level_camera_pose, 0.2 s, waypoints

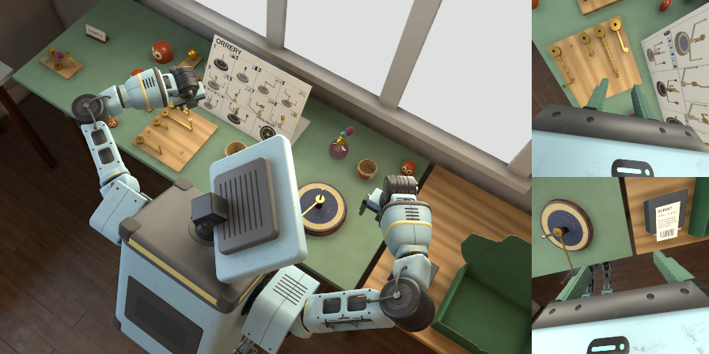R 358 1334 569, -1 100 -1, 82 0 -57, 110. L -249 1450 1063, -10 96 25, 93 0 37, 41. Base. Camera 1635, 2 88 47, 100 -2 0
R589833392499600499582500443110 L438862516490596525593500537041 B500500500

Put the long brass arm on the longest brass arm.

L429864522486594530589499546041
